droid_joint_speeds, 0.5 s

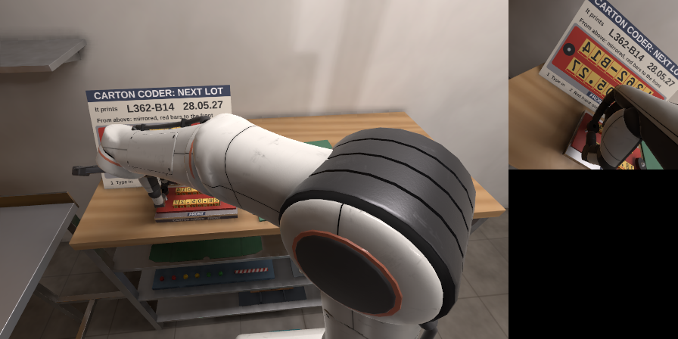R joints -48 8 107 -52 53 55, 511 374 56, -1 0 -100, 100 1 -1, 12, tips 24 42 155, 25 88 157, 9 62 97, -14 58 87, -31 57 79. Torso joints 381. Base. Camera 23 152 593, 73 -5 -68, -7 -100 0

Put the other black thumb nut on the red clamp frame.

[0.00, 0.02, 0.04, -0.02, -0.06, 0.08, 0.94, 0.000, 0.000, 0.000, 0.000, 0.000, 0.000, 0.000, 0.000, 0.002, 0.000, 0.000, 0.003, 0.001, 0.000, 0.002, 0.000, 0.000, 0.000, 0.000]
